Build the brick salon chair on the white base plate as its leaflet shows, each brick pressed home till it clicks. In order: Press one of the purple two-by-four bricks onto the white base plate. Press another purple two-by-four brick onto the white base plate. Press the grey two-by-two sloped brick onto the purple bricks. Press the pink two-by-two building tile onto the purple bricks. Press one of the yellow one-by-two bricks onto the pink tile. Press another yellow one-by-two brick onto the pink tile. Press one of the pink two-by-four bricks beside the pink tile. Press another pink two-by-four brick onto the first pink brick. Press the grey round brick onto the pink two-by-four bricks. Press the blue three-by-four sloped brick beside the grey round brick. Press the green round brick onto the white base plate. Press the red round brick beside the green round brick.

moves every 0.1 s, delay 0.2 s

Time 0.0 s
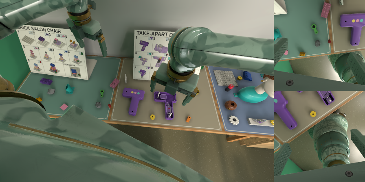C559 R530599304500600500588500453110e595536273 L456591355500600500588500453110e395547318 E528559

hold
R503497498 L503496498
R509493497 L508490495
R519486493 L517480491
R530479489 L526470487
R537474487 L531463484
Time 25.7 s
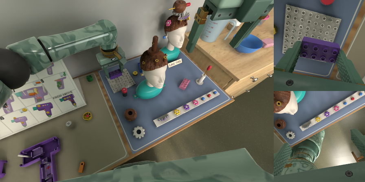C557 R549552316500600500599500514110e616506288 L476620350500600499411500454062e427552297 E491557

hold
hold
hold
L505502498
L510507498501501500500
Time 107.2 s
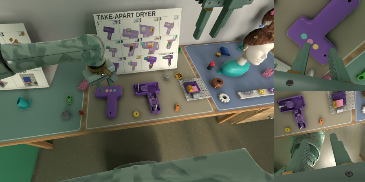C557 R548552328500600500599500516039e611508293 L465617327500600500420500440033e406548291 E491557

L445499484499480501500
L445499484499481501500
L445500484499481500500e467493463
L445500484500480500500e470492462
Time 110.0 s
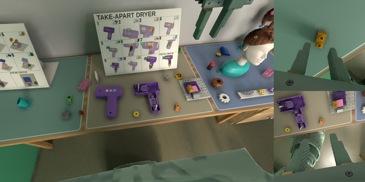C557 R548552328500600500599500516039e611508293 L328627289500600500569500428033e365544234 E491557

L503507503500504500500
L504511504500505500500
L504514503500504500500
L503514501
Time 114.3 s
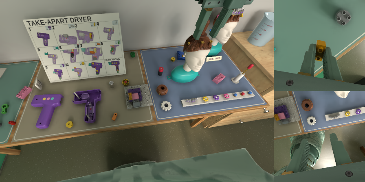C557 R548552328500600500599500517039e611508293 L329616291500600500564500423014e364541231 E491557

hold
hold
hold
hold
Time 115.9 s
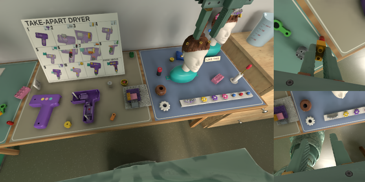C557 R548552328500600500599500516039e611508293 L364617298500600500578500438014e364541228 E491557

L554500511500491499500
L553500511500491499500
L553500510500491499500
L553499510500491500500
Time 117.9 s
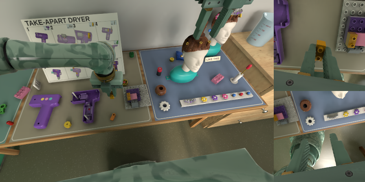C557 R548552328500600500599500516039e611508293 L479617320500600499600500500014e413543294 E491557

L547501509501492499500
L532505507500495499500
L517509504500497499500
L506507502
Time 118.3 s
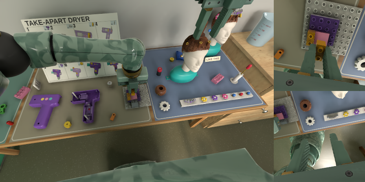C557 R548552328500600500599500516039e611508293 L500617324499600500599501513014e435543300 E491557

hold
hold
L499506500
L499513501
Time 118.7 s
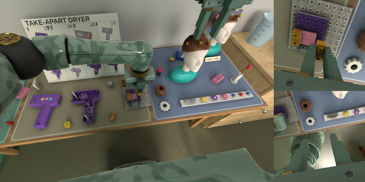C557 R548552328500600500599500517039e611508293 L505620325500600500599500515014e440546300 E491557

L499515500
L500513500
hold
L500502499
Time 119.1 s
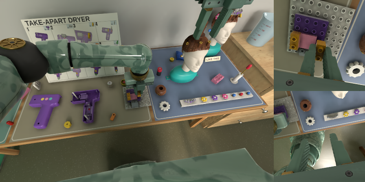C557 R548552328500600500599500516039e611508293 L505624325500600499599500515014e440548299 E491557

hold
hold
L500501500
L500502500499500500500
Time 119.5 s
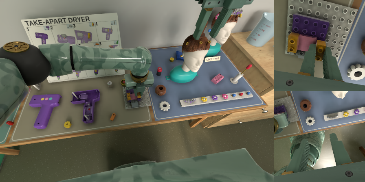C557 R548552328500600500599500516039e611508293 L505626325500600500599500515014e440550299 E491557

L500502499
L499502499
L499503499
L500503499
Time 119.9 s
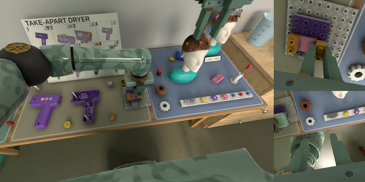C557 R548552328500600500599500516039e611508293 L505627325500600499599500515014e441551299 E491557

L500505500
L500507500
L500507500
L500508500
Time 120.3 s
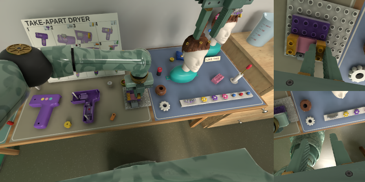C557 R548552328500600500599500516039e611508293 L505628325500600499599500515014e441551299 E491557

L500509499
L500508499
L500505500
L500502500
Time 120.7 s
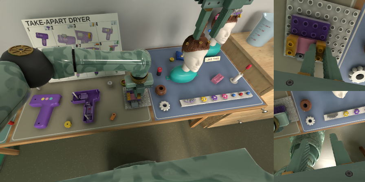C557 R548552328500600500599500516039e611508294 L505629325500600499599500515014e441552299 E491557

hold
L500501500
hold
hold
L500501499500500500510
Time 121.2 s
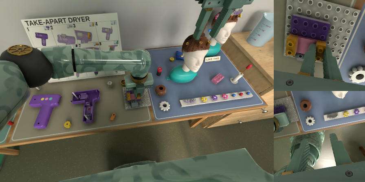C557 R548552328500600500599500516039e611508293 L505628325500600499599500515014e441552299 E491557

L500501500500500500508
L500500500
hold
L500494499
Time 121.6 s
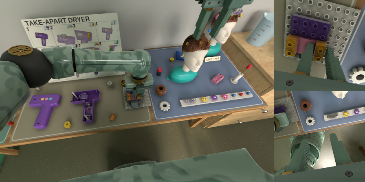C557 R548552328500600500599500516039e611508293 L505629325500600499599500515022e441552299 E491557

L499487500
L497476500
L494465498
R503501501500499500540 L486458496
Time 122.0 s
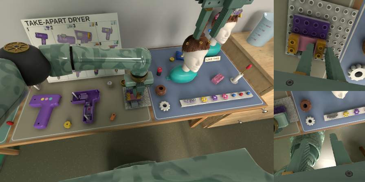C557 R548552328500600500599500516039e611508293 L504625325500600499599500515022e440550299 E491557

R510505503500498500540 L475457494
R520511508499496500532 L467458493
R532518513498493499500 L464459492
R541523517498492499500 L464459492500500500500
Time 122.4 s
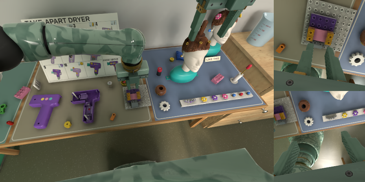C557 R551553329500600500598500519082e612509293 L497608323500600499599500515022e432539299 E491557

R545524518499491499500 L464459492
R545524518499491499500 L463459492
R544524518498491499500 L463459492
R545525519498491499500 L463460492
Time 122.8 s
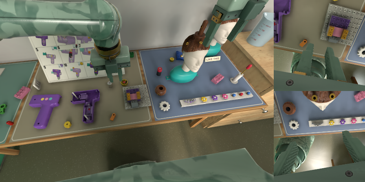C557 R569563337501600497595500531082e619518289 L481590320501600500599499515022e416526295 E491557

R545525519499490499500 L463460492
R545525518499490499500 L463459492
R544527518499491498500 L464459491
R541530517499492498500 L464460492
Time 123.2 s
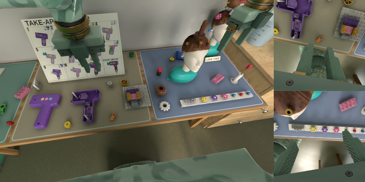C557 R588574345502600494590501544082e624526286 L466573317501600500599499515022e402516286 E491557

R537535516499492498500 L464461493
R532540514499493499500 L470467494
R527545512500494499500 L479476495
R521549509500496499500 L487487497
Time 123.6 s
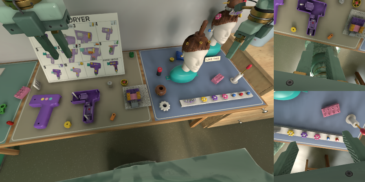C557 R605588352504600492584501554082e624533287 L451557314501600500599499515022e392507274 E491557

R514552506500497499500 L494495499
R507552504
R503552502
R500544501
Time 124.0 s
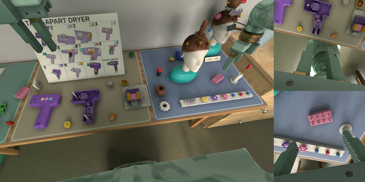C557 R613609356506599491581501559082e622541290 L446552313500600500599500515022e389504269 E491557

R499531500
R498517500 L500499499
R499507500
hold
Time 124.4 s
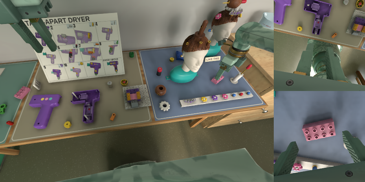C557 R613626356506599491581500559082e619549292 L446552313500600500599500515022e389504269 E491557

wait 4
R500498499
hold
hold
hold
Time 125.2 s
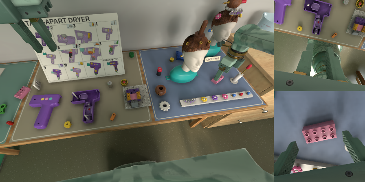C557 R613627356506599492581500559082e619550292 L446552313500600500599500515022e389504269 E491557

R500507501500499500500e497500503
R500514503501499501500
R500516502
R500514500500500500500
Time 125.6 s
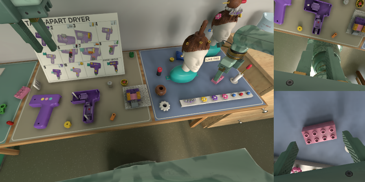C557 R613629356506599492580500560082e618549292 L446552313500600500599500515022e389504270 E491557

R500509499
hold
hold
R500499500500500500460
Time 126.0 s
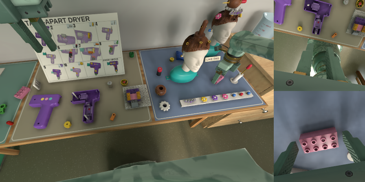C557 R613634357506600492580500560082e616552294 L446552313500600500599500515022e389504269 E491557

R500499500500500500460
R499499500500500500460
R500499500500500500490
R500498499500500500490 L499500500500500500527
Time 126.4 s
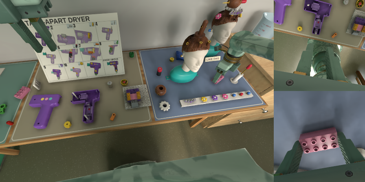C557 R613634357506600492580500560063e616552294 L446552313500600500599500515022e389504269 E491557

R500491499500500500490 L494504501
R500481500 L486510502500501500500
R498466500 L474518504500504500500
R495454498 L464525507500506500500
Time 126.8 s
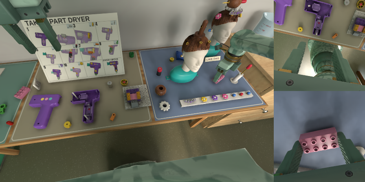C557 R613631357506600492580500560063e616551293 L444553314500600500599500515049e388505269 E491557

R487450493501500501500 L458529508500506500500
R478452488 L457531508500506500500
R471454485501500501500 L457531508501506500500
R468456484501500501500 L456531508501506501500
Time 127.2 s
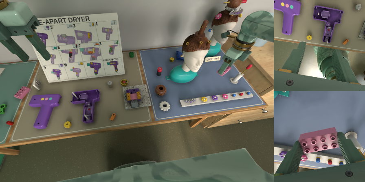C557 R610613355505600494580500560063e621544290 L429564317500600499600500507049e381514265 E491557

R467457483501500501500e505481494 L456531508500506501500
R467458483 L456530509500506501500e490524488
R467458483500500502500 L456530509501506500500e492524490
R466458483501500502500 L456531509501506500500
